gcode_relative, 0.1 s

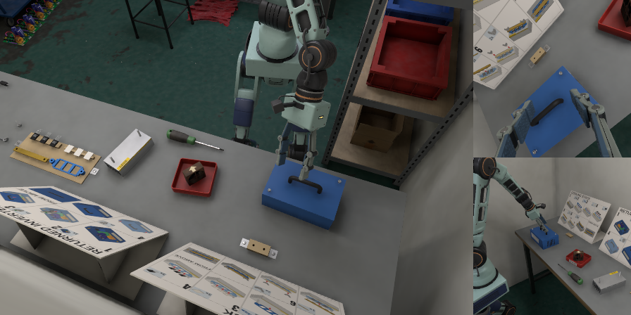R 533 94 148, 50 -7 -86, -60 -75 -29, 70. Base. Camera 976 63 875, -52 -14 -84, -18 98 -5

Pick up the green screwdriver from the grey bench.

G91 G1 X-4.8 Y-13.7 Z0.2 A5.6 B1.0 C-7.4 S70.1
